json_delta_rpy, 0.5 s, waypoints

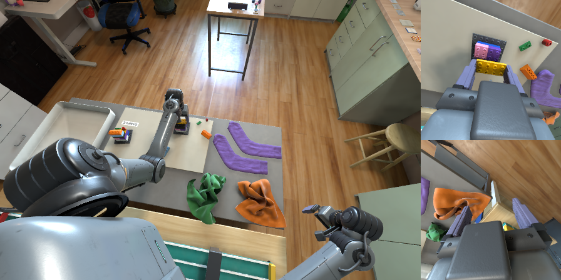R 530 -210 194, 0 0 -100, 0 -100 0, 94. L 374 575 105, 0 0 -100, 77 -63 0, 63. Base. Head 53 64. Camera 197 50 910, 26 35 -90, 80 -60 0

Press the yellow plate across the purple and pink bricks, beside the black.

{"right": {"position": {"x": -0.2, "y": 0.0, "z": 0.3}, "rotation": {"roll": 0.0, "pitch": 0.1, "yaw": 0.0}}, "left": {"position": {"x": 1.2, "y": 21.1, "z": -24.6}, "rotation": {"roll": 0.0, "pitch": 0.0, "yaw": -2.5}, "grip": 0.52}, "base": {"forward": -0.2, "left": 0.0, "turn_left": 0.0}}
